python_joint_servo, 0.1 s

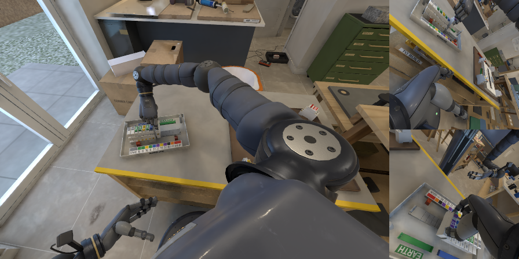R joints 80 27 -99 49 121 -97 -127, 557 -219 103, 0 -1 -100, -84 54 0, 26, tips 15 18 124, 15 73 125, 7 45 63, -11 43 56, -22 42 50. L joints -20 19 -13 127 75 -76 35, 236 9 116, -60 -78 -18, -76 49 42, 96, tips 15 12 123, 21 -106 124, 4 -106 125, -13 -107 122, -28 -104 102. Torso joints 675. Base. Head -43 53. Camera 105 -50 639, 44 -41 -80, -68 -73 0
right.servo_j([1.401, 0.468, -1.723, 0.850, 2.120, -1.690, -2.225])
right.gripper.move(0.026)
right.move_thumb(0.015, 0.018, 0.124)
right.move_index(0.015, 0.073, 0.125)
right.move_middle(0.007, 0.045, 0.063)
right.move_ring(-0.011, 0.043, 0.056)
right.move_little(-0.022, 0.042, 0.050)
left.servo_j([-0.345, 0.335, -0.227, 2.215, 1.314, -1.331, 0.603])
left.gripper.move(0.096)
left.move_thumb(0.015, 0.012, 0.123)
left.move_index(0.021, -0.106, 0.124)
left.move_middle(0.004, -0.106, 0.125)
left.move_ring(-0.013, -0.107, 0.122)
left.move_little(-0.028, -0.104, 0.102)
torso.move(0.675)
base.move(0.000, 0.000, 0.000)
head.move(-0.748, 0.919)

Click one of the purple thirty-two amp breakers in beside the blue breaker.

right.servo_j([1.398, 0.471, -1.717, 0.855, 2.120, -1.678, -2.233])
right.gripper.move(0.011)
right.move_thumb(0.015, 0.033, 0.121)
right.move_index(0.017, 0.058, 0.122)
right.move_ring(-0.011, 0.043, 0.055)
right.move_little(-0.022, 0.042, 0.051)
head.move(-0.747, 0.919)
